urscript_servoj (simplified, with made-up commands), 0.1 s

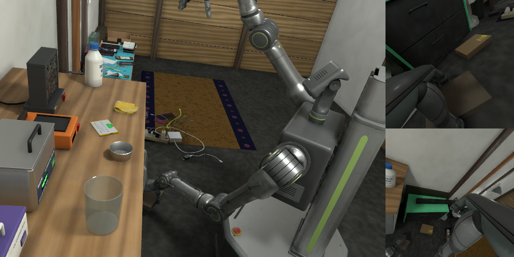R joints 132 14 22 15 -114 20, 672 -23 1095, 0 0 -100, 100 0 0, 114, tips 18 -13 147, 25 124 148, 5 125 149, -15 125 145, -33 123 122. L joints 26 -9 62 -13 -49 21, 707 77 90, 1 -12 -99, -100 -8 0, 94, tips 17 1 148, 25 -114 150, 4 -107 149, -15 -108 145, -32 -110 129. Torso joints 212. Camera -11 1275 1365, 36 -79 -50, -85 -49 17
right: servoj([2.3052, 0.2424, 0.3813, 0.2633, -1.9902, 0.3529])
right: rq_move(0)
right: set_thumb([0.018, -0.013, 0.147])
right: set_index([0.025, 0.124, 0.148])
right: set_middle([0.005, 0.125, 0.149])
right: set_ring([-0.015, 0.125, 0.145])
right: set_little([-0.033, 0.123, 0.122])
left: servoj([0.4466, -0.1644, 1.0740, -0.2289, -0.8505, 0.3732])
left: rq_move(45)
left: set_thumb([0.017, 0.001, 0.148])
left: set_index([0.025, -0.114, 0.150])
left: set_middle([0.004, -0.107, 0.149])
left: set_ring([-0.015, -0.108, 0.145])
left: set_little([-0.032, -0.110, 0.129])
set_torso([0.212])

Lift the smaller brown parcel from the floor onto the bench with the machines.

left: servoj([0.4459, -0.1567, 1.1602, -0.1179, -0.9288, 0.2035])
left: rq_move(78)
left: set_thumb([0.016, -0.006, 0.149])
left: set_middle([0.005, -0.100, 0.148])
left: set_ring([-0.015, -0.107, 0.145])
left: set_little([-0.032, -0.109, 0.129])
